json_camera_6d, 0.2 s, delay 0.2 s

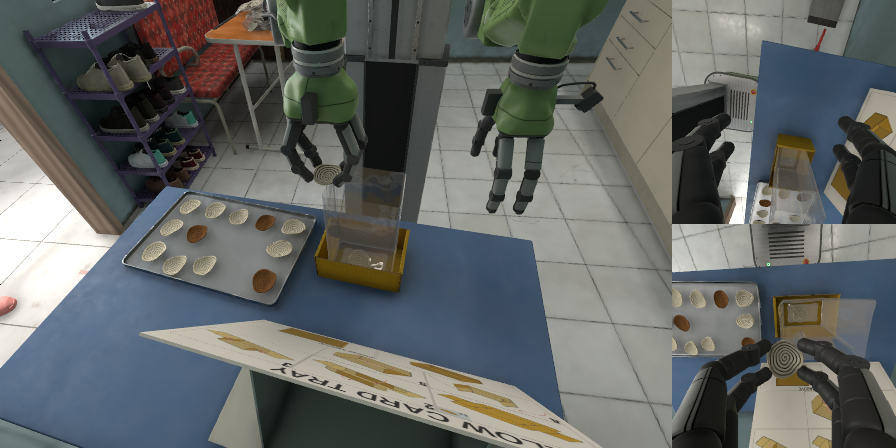R -15 -84 504, 4 69 73, 96 18 -22, 28, tips 19 -21 146, 18 23 146, -18 23 147, -18 -23 146. L 251 -77 520, 5 68 73, -11 73 -68, 120, tips 19 68 146, 18 -68 147, -18 -68 147, -18 68 146. Base. Camera 555, -5 -68 -73
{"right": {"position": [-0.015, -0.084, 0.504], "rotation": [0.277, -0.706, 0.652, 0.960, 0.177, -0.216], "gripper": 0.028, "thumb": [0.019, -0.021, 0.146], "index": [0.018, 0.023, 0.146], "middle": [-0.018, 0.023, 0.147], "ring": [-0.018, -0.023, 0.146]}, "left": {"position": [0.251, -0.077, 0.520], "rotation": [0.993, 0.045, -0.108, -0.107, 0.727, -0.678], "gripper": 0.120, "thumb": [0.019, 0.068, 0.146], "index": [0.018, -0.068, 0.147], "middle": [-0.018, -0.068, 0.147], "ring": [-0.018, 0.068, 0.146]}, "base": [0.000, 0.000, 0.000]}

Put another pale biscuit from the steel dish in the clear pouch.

{"right": {"position": [0.047, -0.058, 0.539], "rotation": [0.269, -0.712, 0.649, 0.962, 0.164, -0.219], "gripper": 0.013, "thumb": [0.019, -0.019, 0.147], "index": [0.018, 0.019, 0.146], "middle": [-0.018, 0.020, 0.146], "ring": [-0.018, -0.019, 0.146]}, "left": {"position": [0.251, -0.077, 0.520], "rotation": [0.993, 0.046, -0.107, -0.107, 0.727, -0.678], "gripper": 0.120, "thumb": [0.019, 0.068, 0.146], "index": [0.018, -0.067, 0.147], "middle": [-0.018, -0.068, 0.146], "ring": [-0.018, 0.068, 0.146]}, "base": [0.000, 0.000, 0.000]}
